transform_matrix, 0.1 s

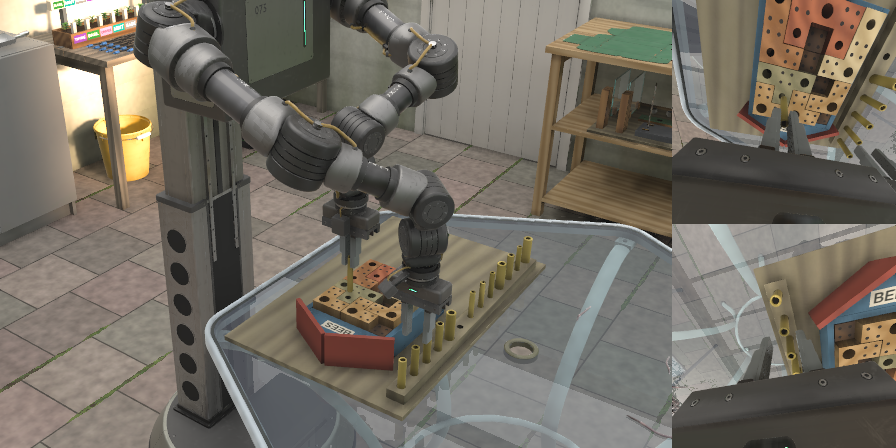R 572 -160 851, 0 1 -100, -100 2 0, 34. L 366 -83 902, 1 0 -100, 100 -2 1, 11. Base. Camera 1184 -1312 1772, -50 72 -47, 82 57 1
right matrix: -0.021 -1.000 0.002 0.572 -1.000 0.021 0.006 -0.160 -0.006 -0.002 -1.000 0.851; gripper: 0.034
left matrix: 0.023 1.000 0.009 0.366 1.000 -0.023 0.001 -0.083 0.002 0.009 -1.000 0.902; gripper: 0.011
base: 0.000 0.000 0.000

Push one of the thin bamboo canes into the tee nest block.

right matrix: -0.019 -1.000 0.002 0.572 -1.000 0.019 0.004 -0.159 -0.004 -0.002 -1.000 0.851
left matrix: 0.023 1.000 0.007 0.363 1.000 -0.023 -0.001 -0.084 -0.001 0.007 -1.000 0.896; gripper: 0.000
